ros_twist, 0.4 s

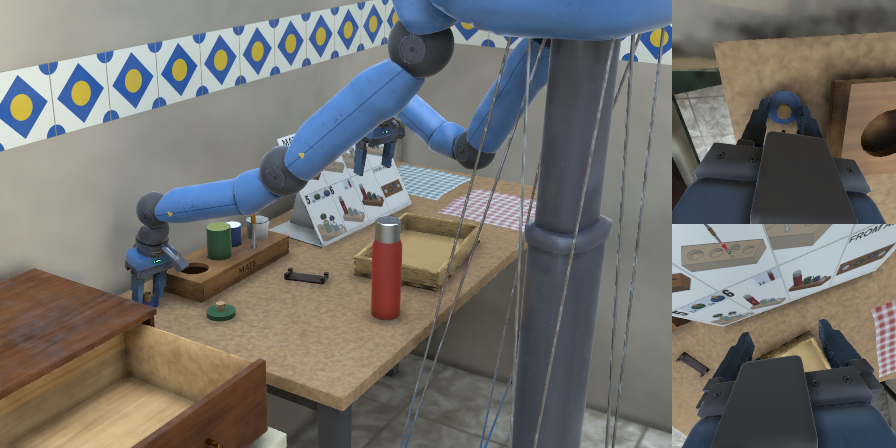R 603 -260 180, 17 -1 -99, -5 -100 0, 94. L 644 438 27, 25 -1 -97, -4 -100 0, 42. Base. Camera -860 1402 866, 65 -67 -36, -72 -69 0

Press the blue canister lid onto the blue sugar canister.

right_twist: {linear: {x: 0.000, y: 0.000, z: 0.000}, angular: {x: 0.00, y: 0.00, z: 0.00}}
right_gripper: {position: 0.094}
left_twist: {linear: {x: 0.000, y: 0.000, z: 0.001}, angular: {x: 0.00, y: 0.00, z: 0.00}}
left_gripper: {position: 0.002}
cmd_vel: {linear: {x: 0.000, y: 0.000}, angular: {z: 0.000}}
